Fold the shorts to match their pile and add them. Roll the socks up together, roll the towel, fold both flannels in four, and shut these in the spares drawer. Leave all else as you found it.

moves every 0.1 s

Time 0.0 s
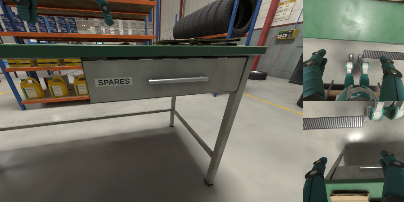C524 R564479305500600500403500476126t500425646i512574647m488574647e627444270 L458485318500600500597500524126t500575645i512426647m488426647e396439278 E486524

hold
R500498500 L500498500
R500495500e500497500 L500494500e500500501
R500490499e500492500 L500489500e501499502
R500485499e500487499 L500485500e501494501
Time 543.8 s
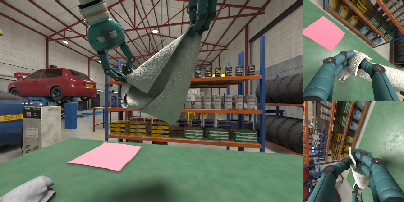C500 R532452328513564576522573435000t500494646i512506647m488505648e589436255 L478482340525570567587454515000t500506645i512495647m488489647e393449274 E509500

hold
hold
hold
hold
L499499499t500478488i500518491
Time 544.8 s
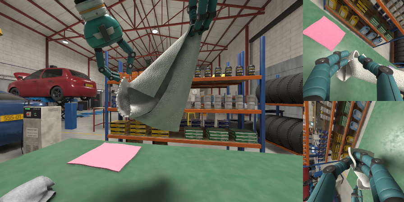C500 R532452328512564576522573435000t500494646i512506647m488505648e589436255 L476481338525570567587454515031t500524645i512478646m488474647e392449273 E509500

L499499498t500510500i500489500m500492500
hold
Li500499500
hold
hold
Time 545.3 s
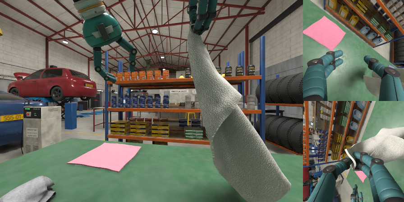C500 R532452328513564576522573435000t500494646i512506647m488505648e589436255 L476481337525570567587454515050t500534645i512467647m488466646e392449273 E509500

hold
L500502497499499496500
L500503495497498492500
L499503494497498490500
L499503493497497489500
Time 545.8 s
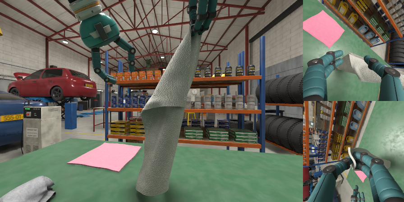C500 R532452328512564576522573435000t500494646i512506647m488505648e589436255 L476482335530569565582446519050t500534645i512467647m488466646e389450271 E509500

L499504492496497488500
L500504491495497488500
L500504491495497487500
L500505491495497487500
L499505491495496486500
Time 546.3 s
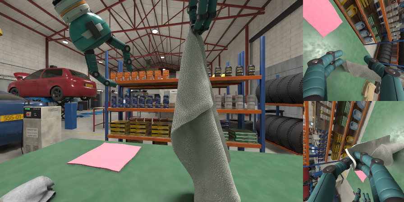C500 R532452328512564576522573435000t500494646i512506647m488505648e589436255 L476484331543566562566430529050t500534645i512467647m488466646e382454267 E509500

L500505491495496486500
L500505491495497486500e489503488
L500505491495497486500
L500505491495497486500
L500506491495497486500
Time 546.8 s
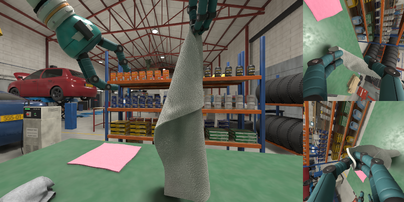C500 R532452328512564576522573435000t500494646i512506647m488505648e589436255 L477487326555559559542419540050t500534645i512467647m488466646e376457261 E509500

L499505491495497487500
L500504491495497488500
L501504492496497488500
L500504493496497488500
L500504493496497490500
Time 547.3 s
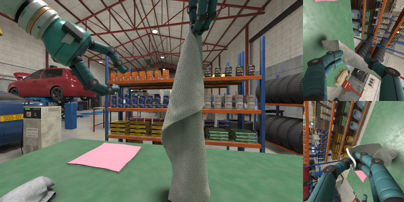C500 R532452328512564576522573435000t500494646i512506647m488505648e589436255 L477489321565549558519415550050t500534645i512467647m488466646e371460255 E509500

L500503494497498492500
L500502496498499495500
hold
hold
hold
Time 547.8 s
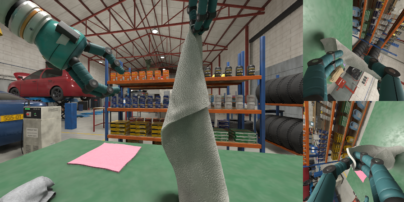C500 R532452328512564576522573435000t500494646i512506647m488505648e589436255 L477490319567546558512416553050t500534645i512467647m488466646e370461253 E509500

hold
hold
hold
hold
hold
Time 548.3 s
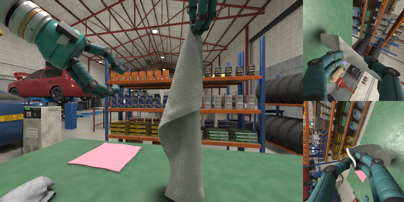C500 R532452328513564576522573435000t500494646i512506647m488505648e589436255 L477490319567546558512416553050t500534645i512467647m488466646e370461253 E509500

hold
hold
hold
hold
hold
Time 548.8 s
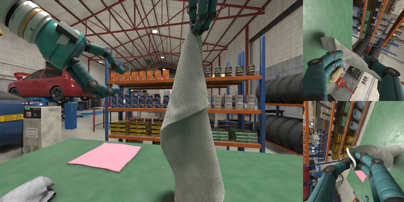C500 R532452328513564576522573435000t500494646i512506647m488505648e589436255 L477490319567546558512416553050t500534645i512467647m488466646e370461253 E509500

hold
hold
hold
hold
hold
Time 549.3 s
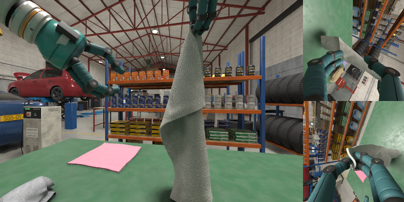C500 R532452328513564576522573435000t500494646i512506647m488505648e589436255 L477490319567546558512416553050t500534645i512467647m488466646e370461253 E509500

hold
hold
hold
hold
hold
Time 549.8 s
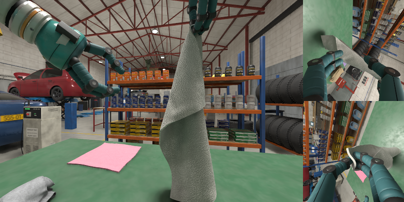C500 R532452328513564576522573435000t500494646i512506647m488505648e589436255 L477490319567546558512416553050t500534645i512467647m488466646e370461253 E509500

hold
hold
hold
hold
hold
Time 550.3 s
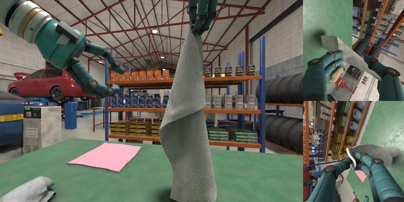C500 R532452328513564576522573435000t500494646i512506647m488505648e589436255 L477490319567546558512416553050t500534645i512467647m488466646e370461253 E509500

hold
hold
hold
hold
hold
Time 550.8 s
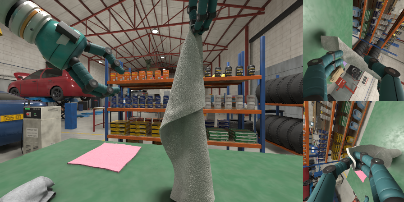C500 R532452328513564576522573435000t500494646i512506647m488505648e589436255 L477490319567546558512416553050t500534645i512467647m488466646e370461253 E509500

hold
hold
hold
hold
hold
